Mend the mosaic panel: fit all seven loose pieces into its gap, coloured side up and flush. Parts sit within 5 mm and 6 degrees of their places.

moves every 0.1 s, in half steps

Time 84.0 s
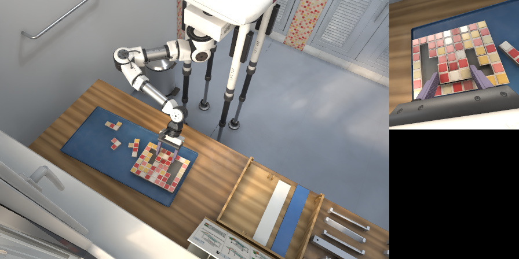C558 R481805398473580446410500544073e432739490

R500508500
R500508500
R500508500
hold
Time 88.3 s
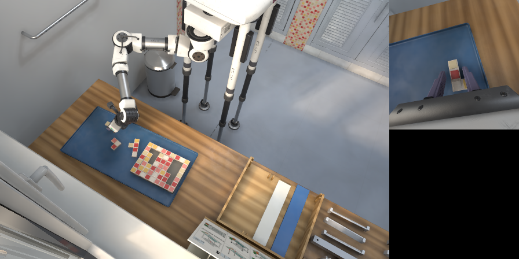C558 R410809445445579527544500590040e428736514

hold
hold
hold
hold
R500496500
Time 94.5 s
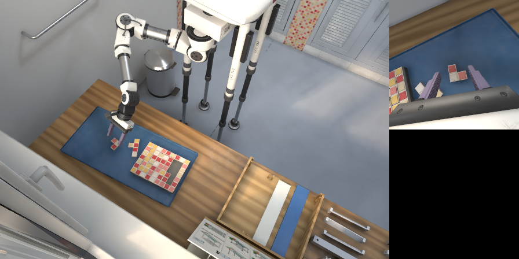C558 R419802419461579452423500564065e431726532

R497518502
hold
hold
hold
R500508500
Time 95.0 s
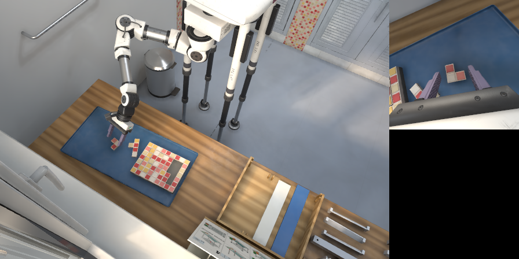C558 R418805419461579452423500564065e431727532

R500516500
R501522497
R501518497
R500512500
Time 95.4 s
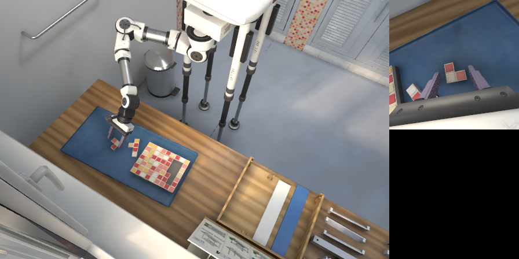C558 R418808419461579452423500563065e430730531

R498506501500500500477
hold
R500502500
hold
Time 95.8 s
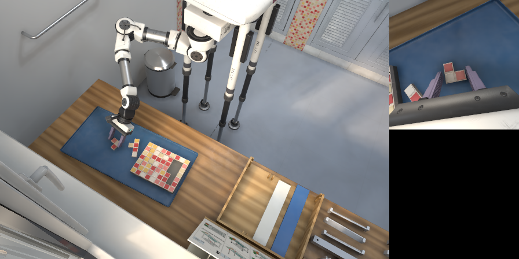C558 R418809419461579452423500564048e430731531

hold
hold
R500498500500500500493
R500486500500500500504e502486499
R502472499500498500500e504472502
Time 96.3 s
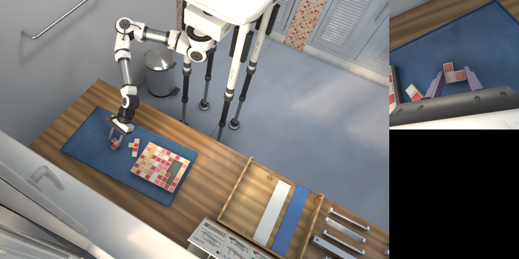C558 R418807419461578452423500563048e430730531

R516458495500490500500e507462503
R533452489500478500500e509460506
R561460477500458500500e509458504
R583476468499442498500e509460495
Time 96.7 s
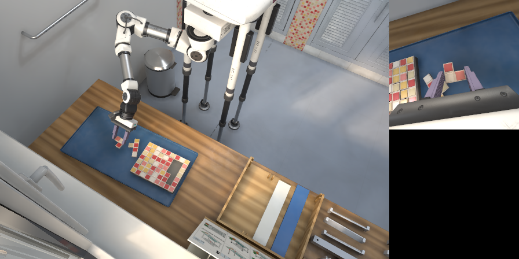C558 R427799416472579445411500545048e432722532

R596486462499434498500e507462484
R601492462498430501500e505470474
R603496461498430501500e497500472
R601496462499430498500e492518467
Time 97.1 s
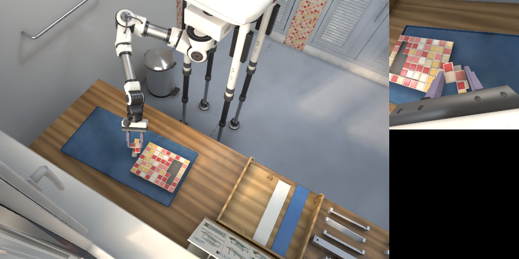C558 R449798408502578438400500497048e432717528

R601498462499430498500e488532461
R603498461500430500500e484552451
R603500461500430500500e483572442
R601502462500430500500
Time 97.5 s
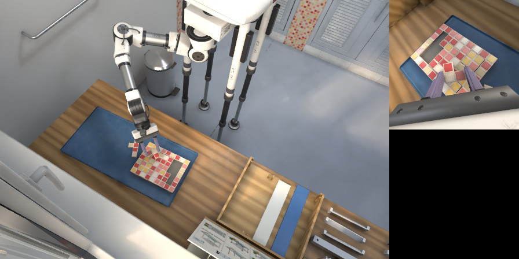C558 R470797399532579447414500449048e429727517

R599504463498430501500
R597504464498432501500
R586508468499440498500
R570514473499450498500
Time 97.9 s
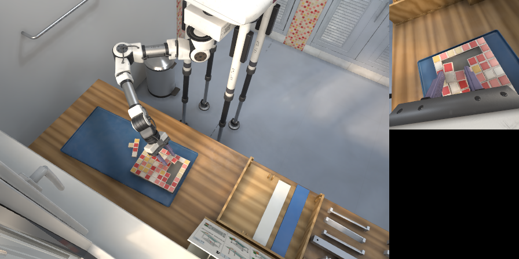C558 R489799392552578466446500416048e430740500

R546522484500468500500
R524524490498484501500
R507516496498494501500
hold
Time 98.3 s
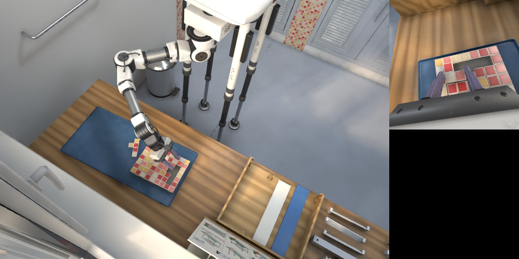C558 R494803390556578472456500410048e432746492

hold
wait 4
R500502500
R500504500
R500506500
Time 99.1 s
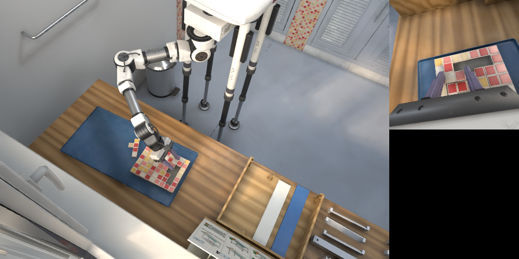C558 R494803390555578472456500410048e432746492

R500506500
R501508502
R501508502
R502506503
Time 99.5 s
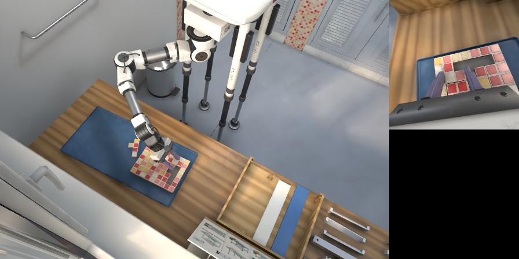C558 R494805391556578472456500410048e432746492

hold
hold
hold
R500500500500498500510
R500500500500498500509
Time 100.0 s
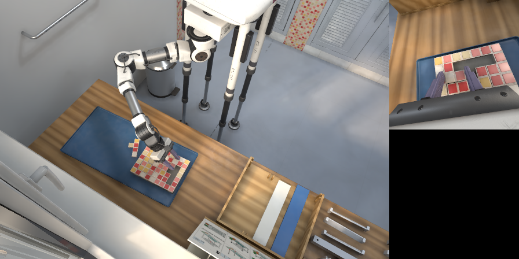C558 R494805391556578473456500410048e432747492

hold
hold
hold
hold
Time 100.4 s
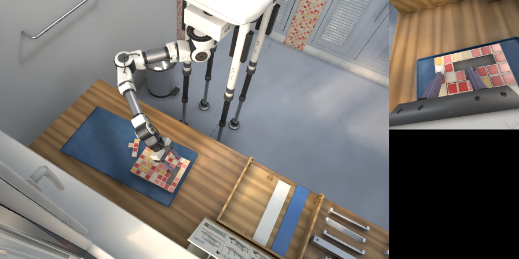C558 R494805391556578473457500410057e432747492

R500494500
R500482500
R488470507500508500508
R467464515502522499500
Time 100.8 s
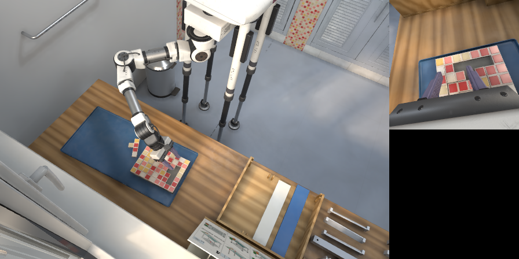C558 R493802391555578472455500411057e431745493

R440470528502538499500
R412482540500554500500
R394492549501566502500
R387498553501572502500
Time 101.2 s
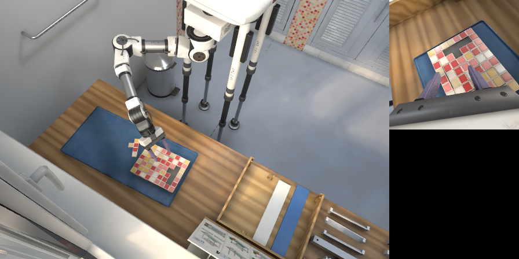C558 R476797399541579454426500433065e428735512

R387502553500572500500
R386504551500572500500
R391508548502568499500
R399514545502564499500
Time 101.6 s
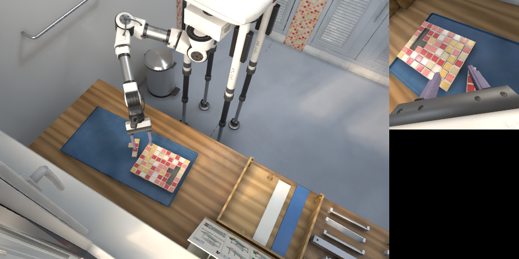C558 R453798410513579440402500478065e432719529

R421524536500550500500
R452534522500530500500
R479532508500516500500
R492518502
